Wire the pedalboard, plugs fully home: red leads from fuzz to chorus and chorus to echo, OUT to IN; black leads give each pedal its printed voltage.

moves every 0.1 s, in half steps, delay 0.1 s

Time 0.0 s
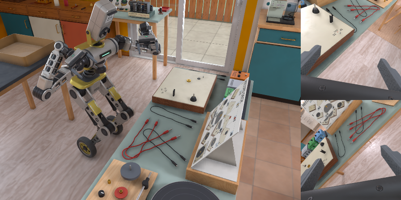C536 R413671561577543453437543435110e339705556 L495683642514551415401503486110e508713726

hold
R500496500 L500496500
R500486500e500486500 L500486500e500486500
R500474500e502476501 L500474500e499474502
R500464500e502464501 L500464500e499464502
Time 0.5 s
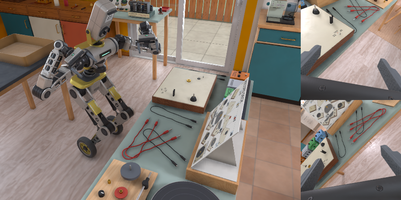C536 R413669561577543453437543435110e339704556 L495680642514551415401503486110e508712726

R500454500e498454499 L500456500e501456498
R500444500e494442500 L500446500e505448493
R500454500e497452501 L500452500e503454497
R500462500e500462500 L500462500e500460500
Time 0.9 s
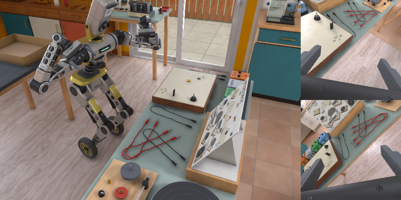C536 R413658561577543453437542435110e339693556 L495669642514551415401504486110e508702726

R500462500e500462500 L500462500e500462500
R500462500e500464500 L500462500e500464500
R500462500e502464501 L500462500e499462502
R500460500e500460500 L500460500e499458502
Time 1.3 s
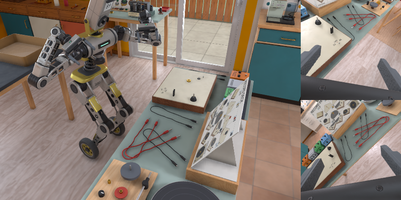C536 R413650561577543453437543435110e338684556 L495661642514551415401503486110e508693725

R500460500e500460500 L500460500e500460500
R500460500e500460500 L500460500e500460500
R500460500e500462500 L500460500e500462500
R500460500e500460500 L500460500e500460500
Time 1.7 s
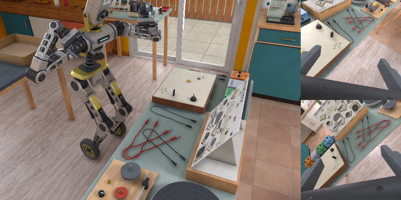C536 R413642561577543453437543435110e338675556 L495653642514551415401503486110e508684726

R500462500e500462500 L500462500e499462502
R500468500e504470500 L500468500e498466506
R500480500e506484500 L500480500e495478507
hold
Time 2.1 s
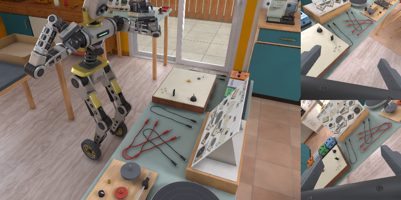C536 R413633561577543453437543435110e339667556 L495644642514551415401503486110e508675726

hold
hold
hold
hold
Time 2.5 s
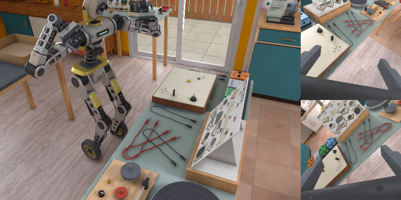C536 R413633561577543453437543435110e339667556 L495644642514551415401503486110e507674726

B500500499
B500500489
B500500474
R498500499 B500500458
B500500445
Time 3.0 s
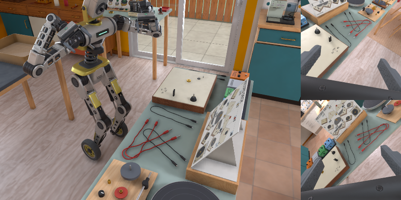C536 R410633561576543451435542437110e335667558 L494644640512551415401503488110e509674722

R498500499 L499500497 B500500438
B500500436
B500500439
B500500447
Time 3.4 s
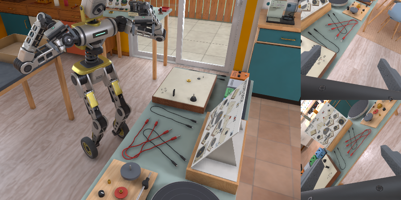C536 R388633560565543437424543450110e315667571 L486644621495551414400503508110e516674700

B500500460
B500500475
R502498501 L501498503 B501500491
B506500499
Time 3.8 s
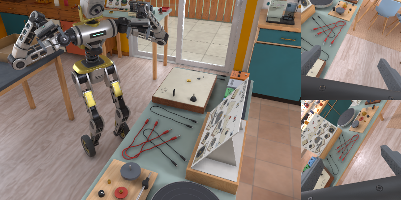C536 R373633562557543430419543461110e303667582 L478644610484551416402503521110e519674684

R503500499 L502500501 B516500500
R503502497 B526500498
B535500497
B543500496
